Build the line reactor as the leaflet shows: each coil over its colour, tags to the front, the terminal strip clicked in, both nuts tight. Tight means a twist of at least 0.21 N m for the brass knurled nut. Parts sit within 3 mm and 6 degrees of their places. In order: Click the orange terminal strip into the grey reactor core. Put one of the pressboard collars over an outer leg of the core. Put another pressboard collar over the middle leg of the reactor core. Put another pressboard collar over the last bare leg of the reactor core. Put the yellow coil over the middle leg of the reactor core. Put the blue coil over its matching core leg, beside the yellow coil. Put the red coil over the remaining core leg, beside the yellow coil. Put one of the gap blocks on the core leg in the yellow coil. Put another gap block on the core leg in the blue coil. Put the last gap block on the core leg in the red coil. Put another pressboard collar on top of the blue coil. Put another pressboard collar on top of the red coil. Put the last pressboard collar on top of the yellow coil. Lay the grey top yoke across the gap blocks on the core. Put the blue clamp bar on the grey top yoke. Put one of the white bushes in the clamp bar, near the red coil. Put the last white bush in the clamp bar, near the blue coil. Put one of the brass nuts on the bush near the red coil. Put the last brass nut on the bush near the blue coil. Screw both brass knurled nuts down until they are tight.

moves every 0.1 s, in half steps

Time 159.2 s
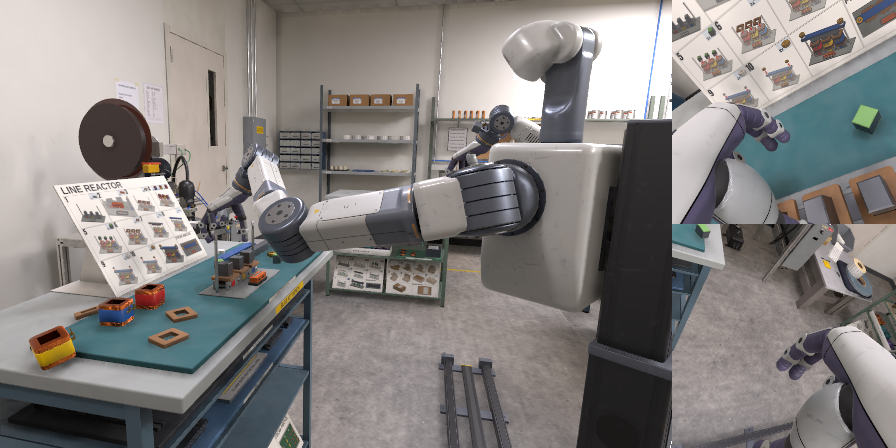C510 R599522584500600501434499575066t515506625i524587626m506587626r491540566l479539560e690511554 L427556518505600503600495495077t515499625i524407625m507407625r490460566l479461559e479536443

L420496409502476494500
L423506409502476494500
L422508407504476495500
L423510409503476497500e483490456
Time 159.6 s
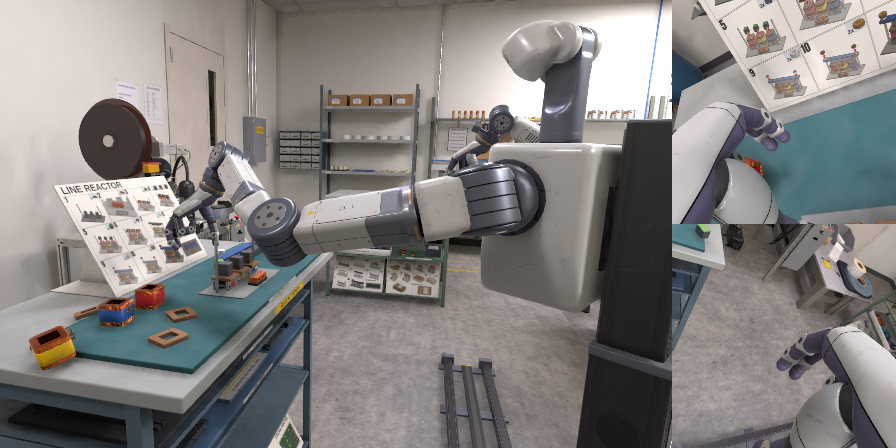C510 R599522584500600501434499575066t515506625i524587626m506587626r491540566l479539560e690511554 L413556500508599507599491511077t515499625i524407625m507407625r490460566l479461559e476535434

L426508406503474497500
L430508404503474497500
L435508398504476495500
L441508395504476495500
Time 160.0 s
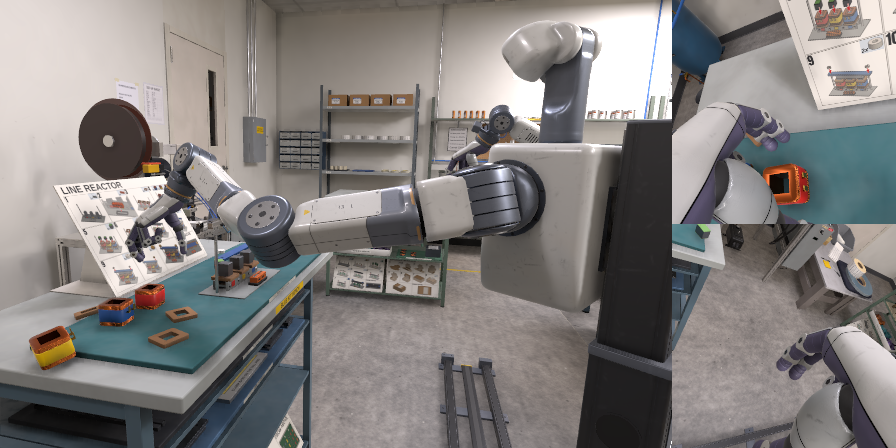C510 R599522584500600501434499575066t515506625i524587626m506587626r491540566l479539560e689511554 L400558481510599510596488527077t515499625i524407625m507407625r490460566l479461559e473533426

L449508391505476497500
L458508391504476498500
L464508386504476498500
L471506384505476497500
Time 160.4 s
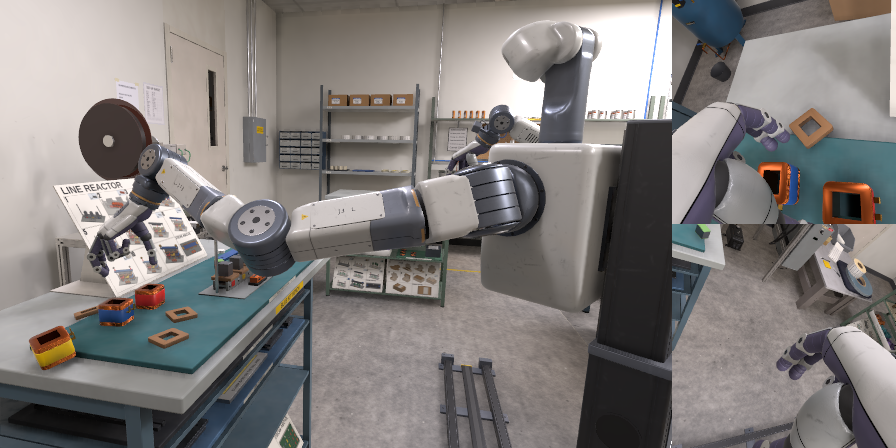C510 R599522584500600501434499575066t515506625i524587626m506587626r491540566l479539560e689511554 L392559460509598515590485542077t515499625i524407625m507407625r490460566l479461559e472534415

L475508383505476497500e498498426
L478508382505476497500
L480508381504476498500
L480508384504476498500
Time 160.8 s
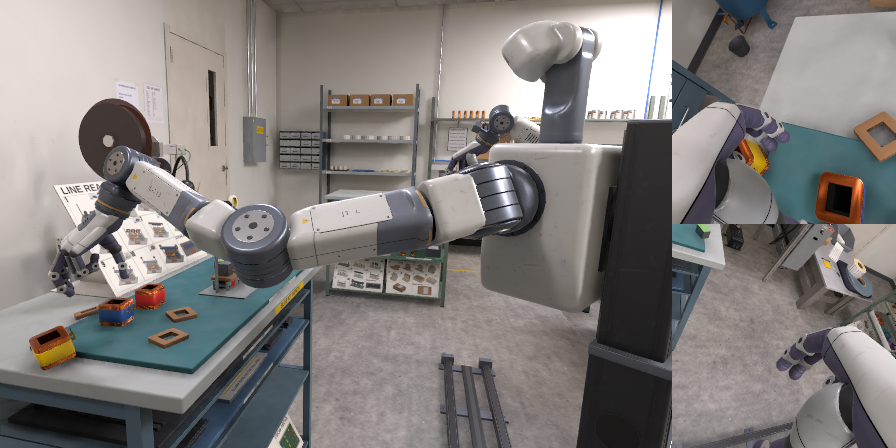C510 R599522583500600501434499575066t515506625i524587626m506587626r491540566l479539560e689511554 L388561438508598520582482555077t515499625i524407625m507407625r490460566l479461559e473534401

L480508384504476498500
L480512386505476497500
L482516396505478497500
L486522419504482498500
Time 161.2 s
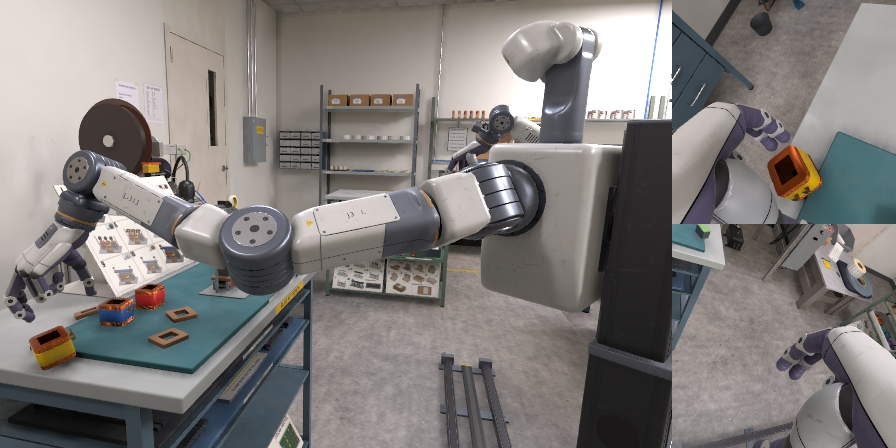C510 R599522583500600501434499575066t515506625i524587626m506587626r491540566l479539560e689511554 L384563417507597525572478566077t515499625i524407625m507407625r490460566l479461559e474533392

L491520447503488500500
L496512475500494500500
hold
hold
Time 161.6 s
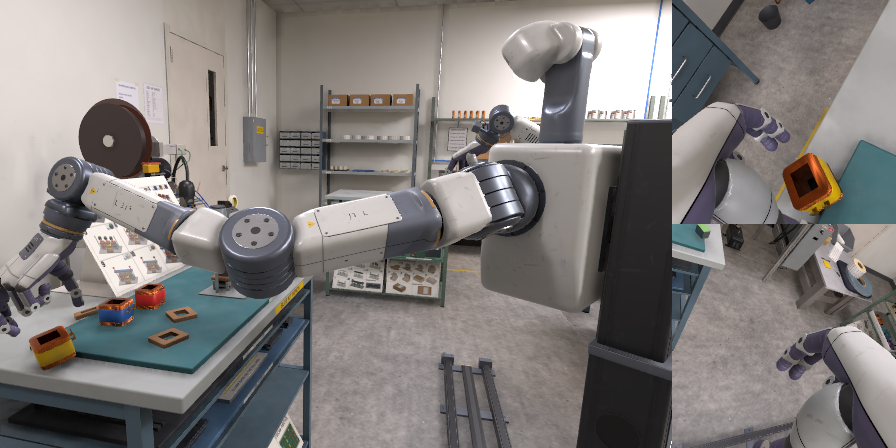C510 R599522584500600501434499575066t515506625i524587626m506587626r491540566l479539560e689511554 L383565412506596526569478568077t515499625i524407625m507407625r490460566l479461559e475533389

hold
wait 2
Lt500501500i500498500
Lt500505500i499494500m499496500r500504509l500501504
Lt500509499i498493500m498491500r499495534l501502523
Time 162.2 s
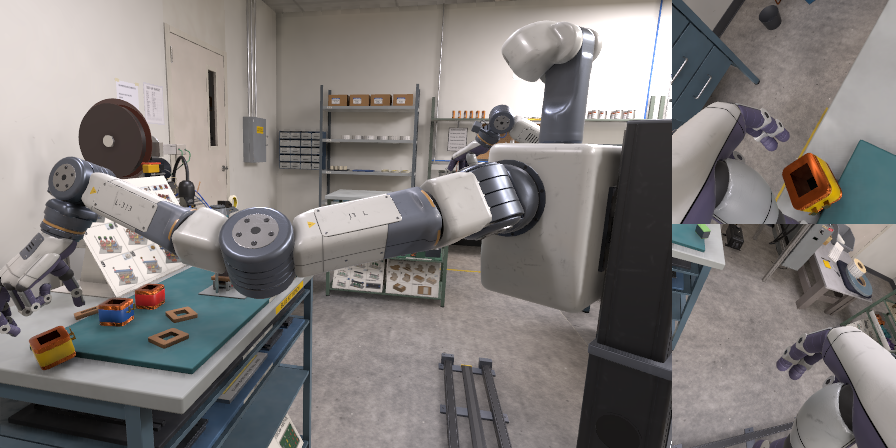C510 R599522583500600501434499575066t515506625i524587626m506587626r491540566l479539560e689511554 L383565412506597525569478568081t515501625i524404626m506406625r490461569l479461560e475533389

Lt500510498i498490499m498489500r497464553l497480544
Lt500508499i498493499m498491500r499436542l493443539
Lt500504499m499495500r499446518l492441518
Lr498473501l495459497
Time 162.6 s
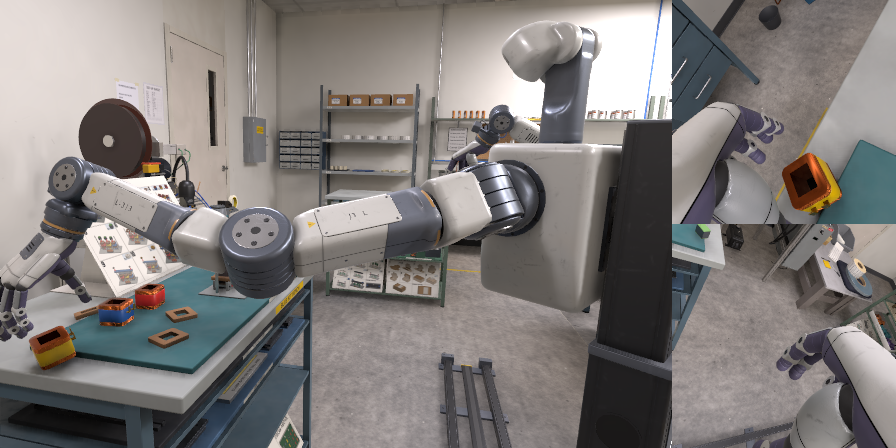C510 R599522583500600501434499575066t515506625i524587626m506587626r491540566l479539560e689511554 L383565412506597526569478568096t515512623i521395624m504394626r488406624l473412609e475533389

Lr499488498l500484494
Ll501493496
Lr500495499
hold
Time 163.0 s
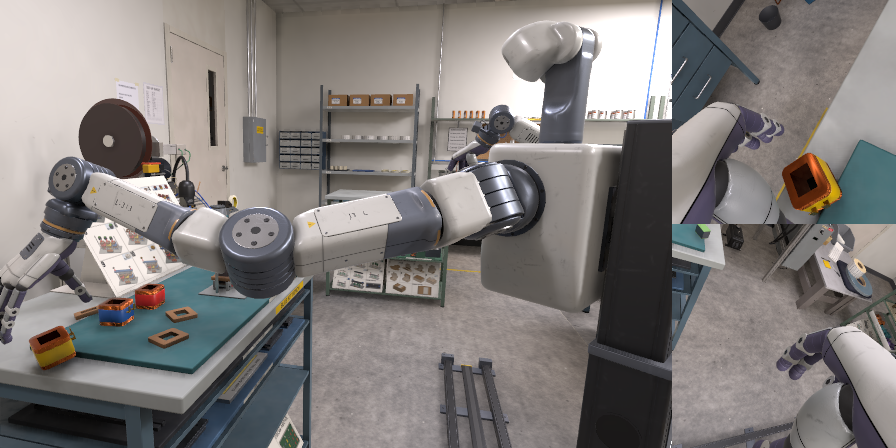C510 R599522583500600501434499575066t515506625i524587626m506587626r491540566l479539560e689511554 L383565412506597525569478568096t515512623i521396625m504394626r488394622l472396602e475533389

Ll500500501
Ll500500501
hold
hold
hold
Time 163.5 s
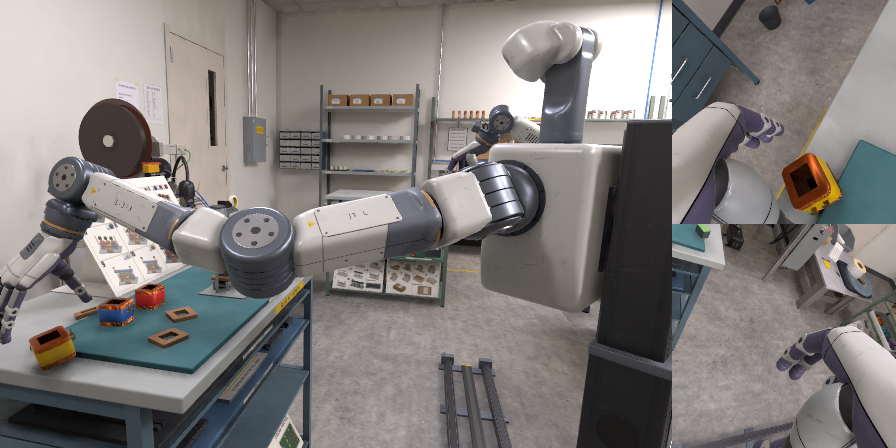C510 R599522583500600501434499575066t515506625i524587626m506587626r491540566l479539560e689511554 L383565412506597525569478568096t515512623i521396625m504394626r488393622l472396602e475533389

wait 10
L500518503500498500500t500490502i500512501m500512500r500512500l500508504
L499536504500496500500
L499552504t500492501i500504500m500510500r500510500l500506503
L499550502t500496500i500501499l500503502
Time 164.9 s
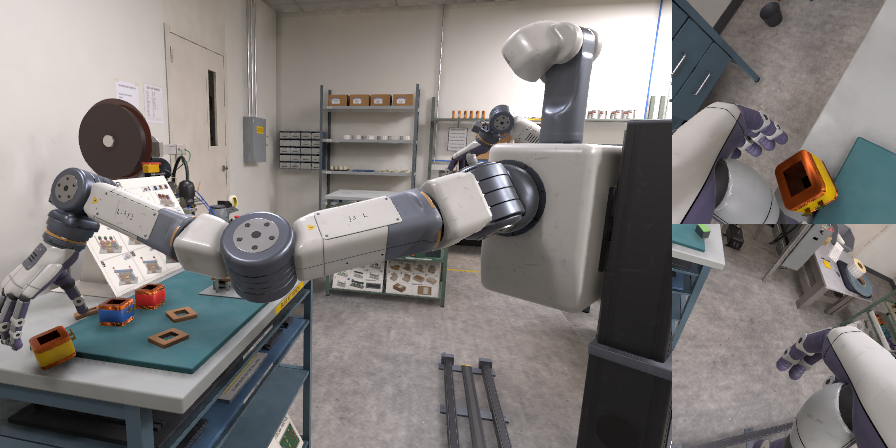C510 R599522584500600501434499575066t515506625i524587626m506587626r491540566l479539560e689511554 L383571413505597526568478570082t515502625i521406626m504405626r488405622l472404606e475535389

L500542500t500497500
L500528500t500497500i500502500
L500514500t501488501i500506501m500504500
Lt500497500i500502500m500501499
